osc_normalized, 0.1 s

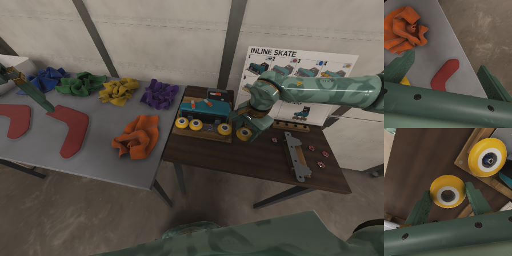R 430 -265 880, 0 -1 -100, 92 40 0, 59. L 398 320 1108, 0 0 -100, -45 89 0, 110. Base. Camera 159 -12 1316, 60 -10 -80, -16 -99 0

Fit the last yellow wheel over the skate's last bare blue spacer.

[0.084, 0.140, 0.050, -0.007, -0.005, -0.013, 0.11, 0.000, 0.000, 0.000, 0.000, 0.000, 0.000, -1.00, 0.000, 0.000, 0.000]
